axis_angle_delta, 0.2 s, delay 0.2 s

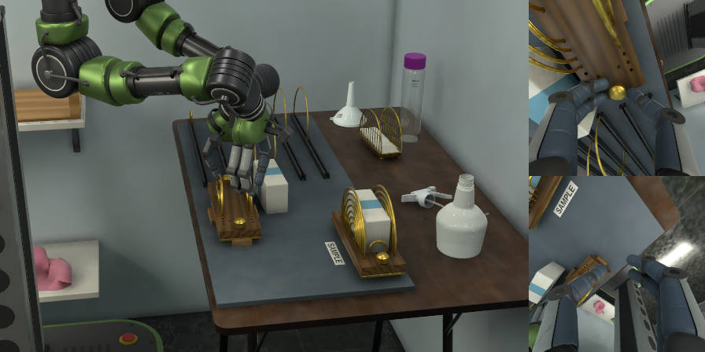R 404 -374 188, 0 0 -100, -64 -77 0, 28, tips 0 -23 145, 12 22 146, -12 22 146. L 396 -74 65, 0 0 -100, -85 53 0, 25, tips 0 22 146, 12 -20 146, -12 -21 147. Base. Camera 180 -1815 888, 15 89 -43, 99 -17 1

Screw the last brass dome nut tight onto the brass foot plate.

right position: 0.0 0.0 0.0; thumb: 0.0 -0.1 0.0; index: 0.0 0.0 0.0; middle: 0.0 0.1 0.0
left position: 0.0 0.0 0.0; rotation: 0.01 0.03 1.00 16.0; gripper: 2.7; thumb: 0.0 0.1 0.0; index: 0.0 -0.1 0.0; middle: 0.0 0.0 0.0
base: 0.0 0.0 0.0
